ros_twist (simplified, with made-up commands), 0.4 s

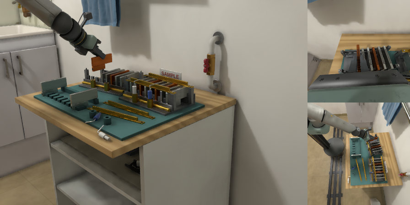R 645 -251 138, 75 13 -64, 17 -99 0, 8. Base. Camera -59 -1367 400, 62 71 -34, 75 -66 -2

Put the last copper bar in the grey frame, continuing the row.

twist: {linear: {x: 0.050, y: 0.026, z: -0.055}, angular: {x: 0.00, y: 0.00, z: 0.04}}
gripper: {position: 0.000}
cmd_vel: {linear: {x: 0.000, y: 0.000}, angular: {z: 0.000}}
